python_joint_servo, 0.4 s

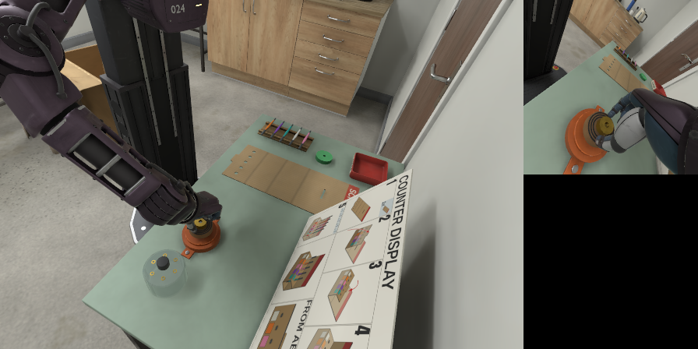R joints 73 53 -122 77 -37 43 69, 409 -243 63, 0 0 -100, -12 99 0, 22, tips 13 15 104, 13 63 105, 6 36 60, -8 34 52, -18 33 47. Torso joints 757. Base. Camera 712 -485 598, -39 60 -70, 78 62 10
arm.servo_j([1.269, 0.925, -2.129, 1.348, -0.639, 0.751, 1.211])
arm.gripper.move(0.022)
arm.move_thumb(0.013, 0.015, 0.104)
arm.move_index(0.013, 0.063, 0.105)
arm.move_middle(0.006, 0.036, 0.060)
arm.move_ring(-0.008, 0.034, 0.052)
arm.move_little(-0.018, 0.033, 0.047)
torso.move(0.757)
base.move(0.000, 0.000, 0.000)

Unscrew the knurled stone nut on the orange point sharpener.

arm.servo_j([1.386, 1.046, -2.381, 1.712, -0.512, -0.045, 1.782])
arm.move_middle(0.006, 0.036, 0.062)
arm.move_ring(-0.008, 0.034, 0.055)
arm.move_little(-0.017, 0.033, 0.050)
